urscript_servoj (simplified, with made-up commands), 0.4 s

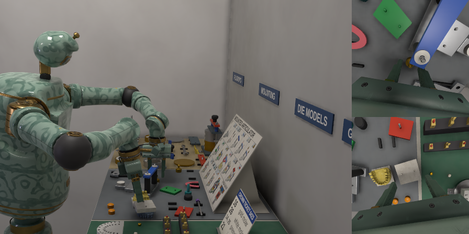R joints 91 59 -89 131 -138 100 34, 418 -221 931, 20 3 -98, 15 -99 0, 73. L joints 98 26 -103 98 -120 91 -49, 485 94 889, 0 -1 -100, -100 7 0, 40. Torso joints 295. Base. Camera 441 -1476 1426, 7 98 -19, 100 -7 3
right: servoj([1.5908, 1.0215, -1.5582, 2.2850, -2.4088, 1.7423, 0.5912])
right: rq_move(85)
left: servoj([1.7138, 0.4578, -1.7936, 1.7057, -2.0888, 1.5936, -0.8626])
left: rq_move(162)
set_torso([0.295])
set_base([0.000, 0.000, 0.0000])

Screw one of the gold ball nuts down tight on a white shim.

right: servoj([1.5902, 1.0217, -1.5578, 2.2830, -2.4076, 1.7408, 0.5897])
left: servoj([1.6703, 0.4470, -1.8104, 1.6835, -2.1138, 1.5561, -0.8483])
left: rq_move(210)
